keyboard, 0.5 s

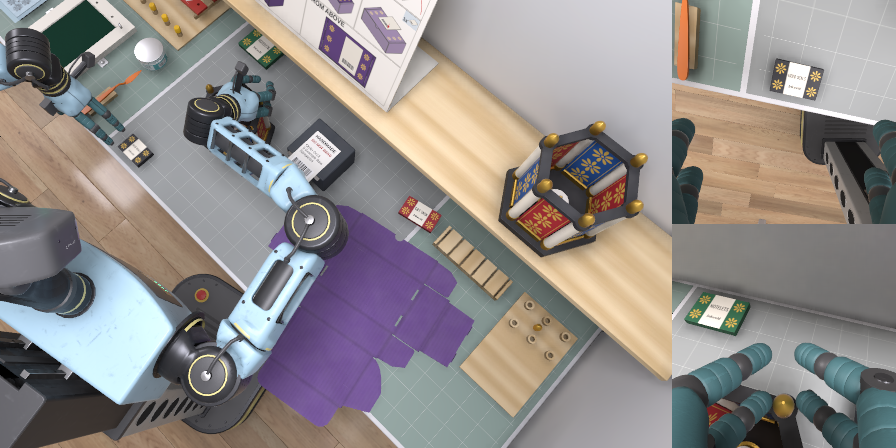R -164 981 588, 35 65 68, 89 0 -46, 14, tips 19 -15 131, 19 15 131, -19 16 131, -19 -16 131. L -521 965 512, 0 100 0, 85 0 -53, 112, tips 19 66 131, 19 -66 131, -19 -66 131, -19 66 131. Base. Camera 1154, 0 96 28, 100 0 0

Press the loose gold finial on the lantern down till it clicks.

R> a1 f1 x2 thumb 0 1 0 index 0 -2 0 middle 0 -3 0 ring 0 3 0 L> s1
